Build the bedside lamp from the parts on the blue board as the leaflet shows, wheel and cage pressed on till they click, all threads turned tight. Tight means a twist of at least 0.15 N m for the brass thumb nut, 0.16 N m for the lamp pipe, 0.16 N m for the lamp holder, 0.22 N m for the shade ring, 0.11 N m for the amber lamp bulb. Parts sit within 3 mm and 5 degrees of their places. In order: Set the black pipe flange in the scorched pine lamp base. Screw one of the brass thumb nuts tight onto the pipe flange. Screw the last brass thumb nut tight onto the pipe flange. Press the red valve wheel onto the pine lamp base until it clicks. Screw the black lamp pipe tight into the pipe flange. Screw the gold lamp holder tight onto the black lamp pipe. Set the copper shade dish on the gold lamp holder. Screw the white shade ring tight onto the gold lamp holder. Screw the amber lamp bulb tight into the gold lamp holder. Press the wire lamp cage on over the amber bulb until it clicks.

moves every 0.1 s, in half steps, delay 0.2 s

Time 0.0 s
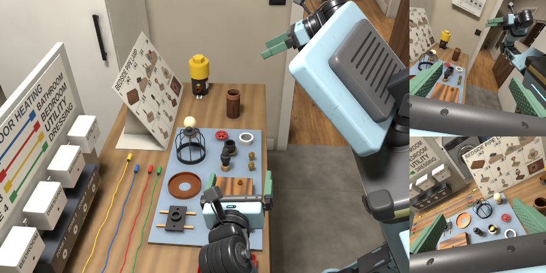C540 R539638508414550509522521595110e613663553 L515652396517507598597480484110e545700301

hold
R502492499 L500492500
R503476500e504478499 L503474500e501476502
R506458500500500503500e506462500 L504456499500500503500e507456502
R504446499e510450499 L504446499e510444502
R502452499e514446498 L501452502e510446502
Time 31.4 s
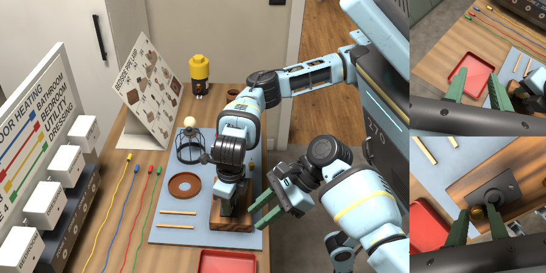C540 R511715426500600500523500597031e539664497 L522676384431571482474499596035e587649323

R500500500500388500500e497488500
R501502502500396500500
R500500500500436500500
R500500500500478500500
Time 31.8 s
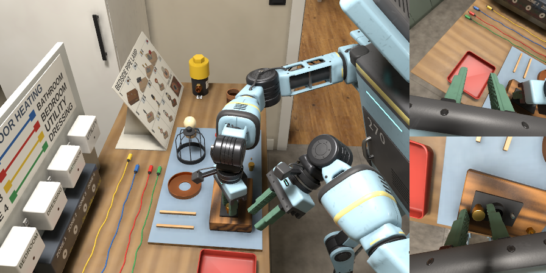C540 R511715426500600500444500583031e539662497 L522676384431571482474499596035e587649323

R500500500500496500500
R500500500
hold
R500500500500506500479
R500500500500534500500
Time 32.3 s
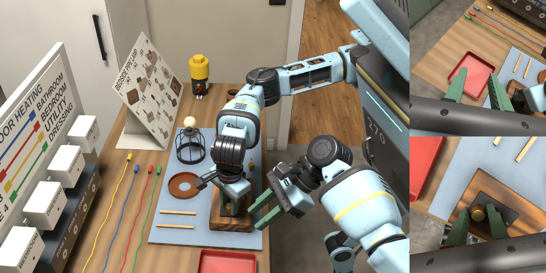C540 R511715426500600500436500577031e539662497 L522676384431571482474499596035e587649323

R500500500500564500500
R502502499500588500500e500504497
R502502499500604500500
R502502499500610500500
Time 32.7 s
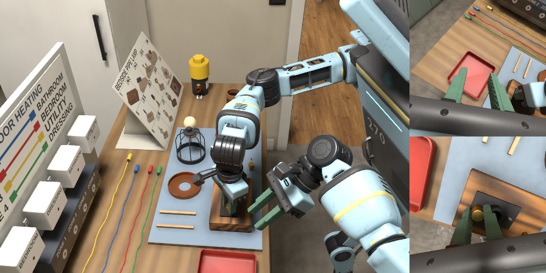C540 R511715426500600500457500590020e539662497 L522676384431571482474499596035e587649323

R502502499500610500500
R502502499500610500500e502506499
R502502499500612500500
R502502499500612500500
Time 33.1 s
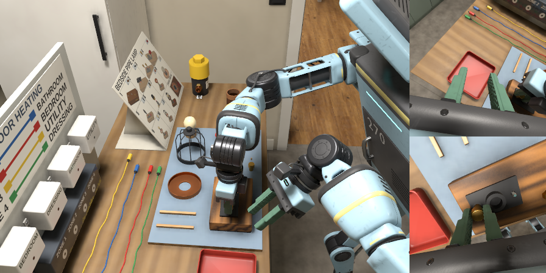C540 R510715426500600500536500593019e539664497 L522676384431571482474499596035e587649323

R502502499500610500500
R502502499500610500500
R503502500500610500500e502508499
R503502500500610500500
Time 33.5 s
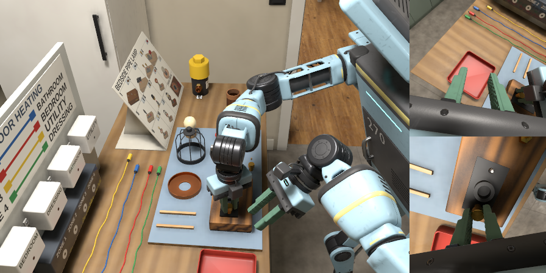C540 R510715426500600500597500525019e540667496 L522676384431571482474499596035e587649323

R503502500500612500500
R503502500500612500500
R503502500501610502500
R503502500503610500500e503510495
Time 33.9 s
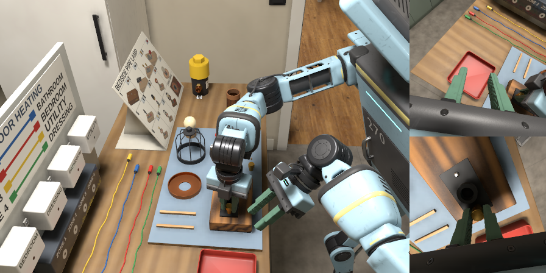C540 R510715426500600500583500445019e541670496 L522676384431571482474499596035e587649323

R503502500502610499500
R503502500500610500500
R504502499500610500500
R504502499502612499500e508514493
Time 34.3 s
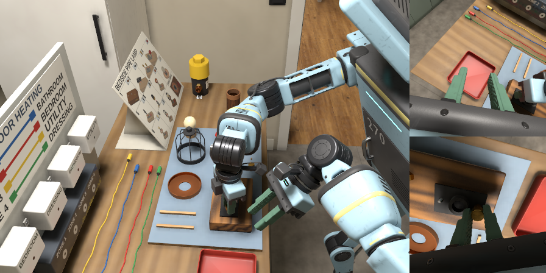C540 R510715426500600500515500401019e541673495 L522676384431571482474499596035e587649323

R504502499500612500500
R504502499500610500500
R504502499502610499500
R504502499500610500500e509518492
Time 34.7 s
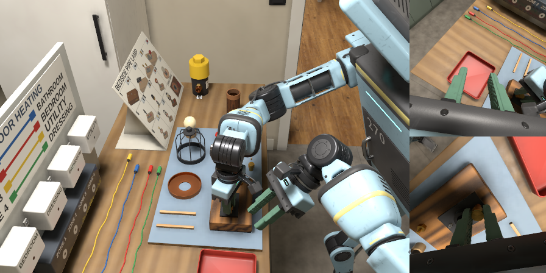C540 R510715426500600500436500423019e543676493 L522676384431571482474499596035e587649323

R504502499500602500500
R504502499499564498500
hold
hold
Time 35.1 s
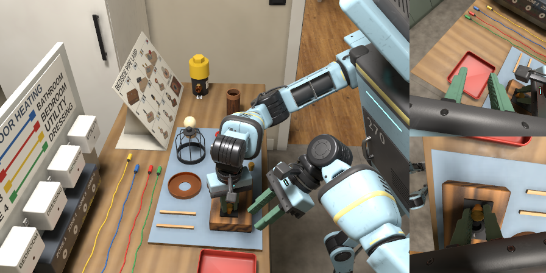C540 R510715426500600500401500489019e545680492 L522676384431571482474499596035e587649323

R504502499502500499500
hold
hold
R500500500500500500500
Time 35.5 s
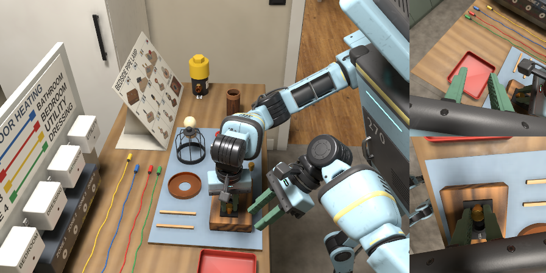C540 R510715426500600500400500494019e545680492 L522676384431571482474499596035e587649323

hold
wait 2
R502500499499464498511
R504500499499428498500
R504500499500406500500e486470515
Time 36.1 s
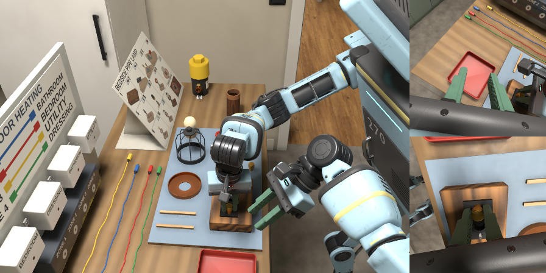C540 R510715426500600500401500484019e545679492 L522676384431571482474499596035e587649323

R504500499500392500500
R504502499500386497500e488474510
R504502499500384497500
R498498501500386500500
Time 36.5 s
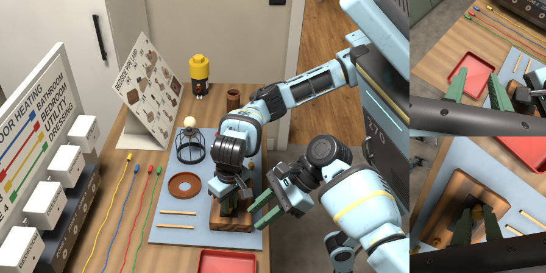C540 R511715425501600500441501419029e542674494 L522676384431571482474499596035e587649323

R497498503500386500500
R498500501499386498500
R499500498499386498500e495480507
R500498500500386500500
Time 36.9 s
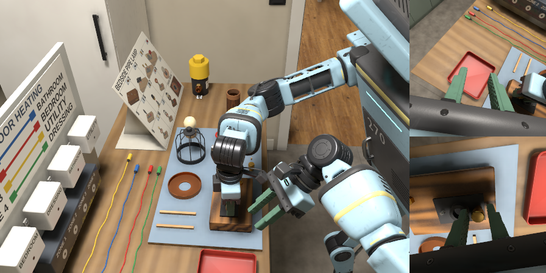C540 R511715426500600500524500403030e541671495 L522676384431571482474499596035e587649323

R500500500500386500500
R500502500500386500500
R500500500500386500500
R500500500500386500500e495484504
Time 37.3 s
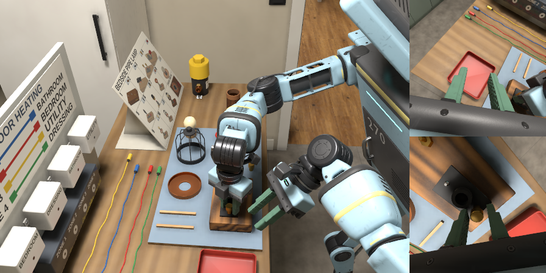C540 R511715426500600500589500455030e540667496 L522676384431571482474499596035e587649323

R500500500500386500500
R500498500499386498500
R500500500499386498500
R500500500500386500500
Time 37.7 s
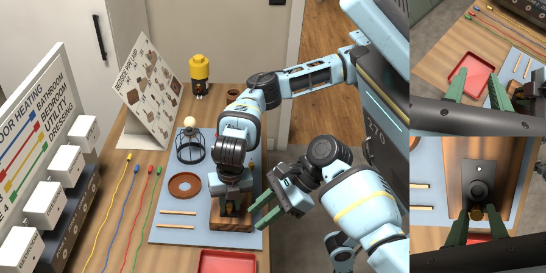C540 R511715426500600500592500539030e539665497 L522676384431571482474499596035e587649323

R500500500500386500500e497486500
R499500498500386500500
R500500500500386500500
R500500500500386500500
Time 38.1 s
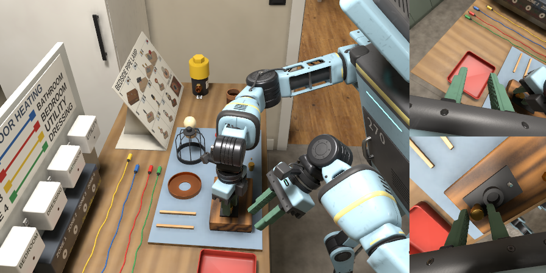C540 R511715426500600500540500592030e539663497 L522676384431571482474499596035e587649323

R500498500500386500500
R500500500500386500500e498488501
R500500500499394498500
R500500500499434498500
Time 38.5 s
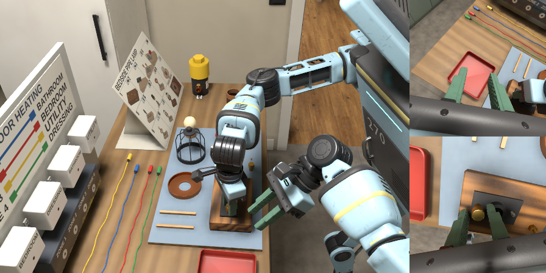C540 R511715426500600500456500590030e539662497 L522676384431571482474499596035e587649323

R500502500500476500500
hold
hold
R500500500500534500479
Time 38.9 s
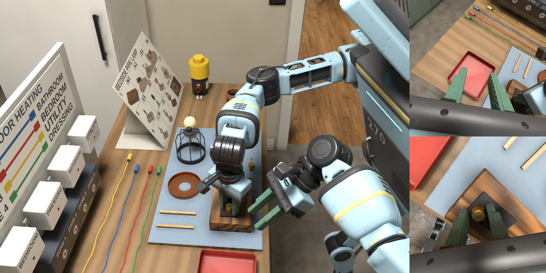C540 R511715426501600500424501565030e538661497 L522676384431571482474499596035e587649323

R500500500500570500500
R502502499500594500500e501502502
R502502499500608500500
R502502499500614500500
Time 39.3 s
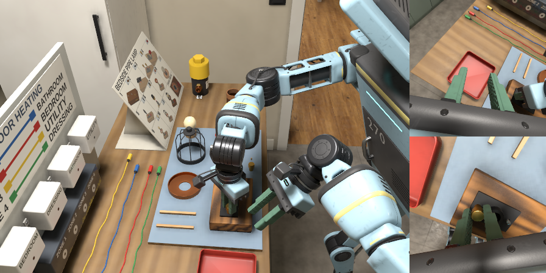C540 R510715426500600500451500587020e539661497 L522676384431571482474499596035e587649323

R502502499500614500500
R502502499500614500500e500506500
R502502499500614500500
R502502499500614500500
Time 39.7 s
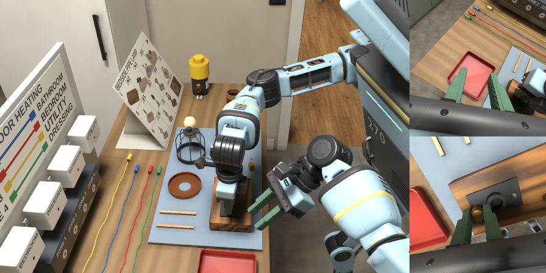C540 R510715426500600500544500590019e539663497 L522676384431571482474499596035e587649323

R502502499500614500500
R502502499500614500500
R502502499500614500500e503508497
R503502500500614500500
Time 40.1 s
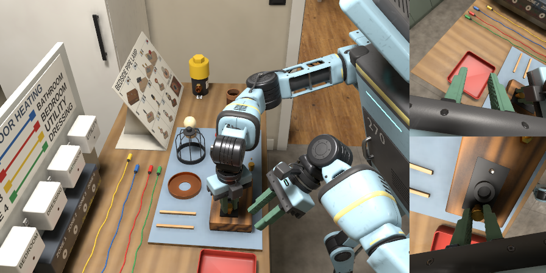C540 R510715426500600500597500525019e539666497 L522676384431571482474499596035e587649323

R503502500500614500500
R503502500502616499500
R503502500502610499500e502508496
R503502500500582500500
